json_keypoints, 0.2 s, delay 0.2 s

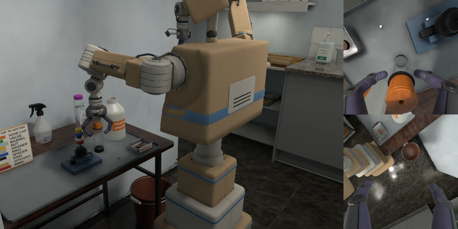R 355 -256 401, 0 0 -100, 79 -61 0, 126, tips 0 -74 146, 0 74 147. L 487 181 88, -1 0 -100, 36 93 0, 53, tips 0 35 134, 0 -35 134. Base. Camera -536 884 645, 60 -72 -35, -76 -64 2
{"right": {"points": [355.2, -256.0, 521.1, 297.2, -211.2, 401.2, 413.2, -300.0, 401.0], "thumb": [0.0, -74.4, 146.1], "index": [0.0, 73.7, 146.7]}, "left": {"points": [487.9, 180.7, 208.2, 500.2, 215.4, 88.3, 474.1, 146.8, 88.2], "thumb": [0.0, 35.1, 133.9], "index": [0.0, -35.0, 134.5]}, "base": [0.0, 0.0, 0.000]}

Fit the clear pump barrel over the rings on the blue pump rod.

{"right": {"points": [355.2, -256.1, 521.0, 297.2, -211.4, 401.0, 413.2, -300.3, 400.9], "index": [0.0, 73.6, 146.8]}, "left": {"points": [488.1, 181.0, 209.1, 499.0, 210.1, 89.0, 477.3, 151.7, 89.1], "thumb": [0.0, 30.1, 129.9], "index": [0.0, -28.2, 130.7]}, "base": [0.1, 0.0, 0.000]}
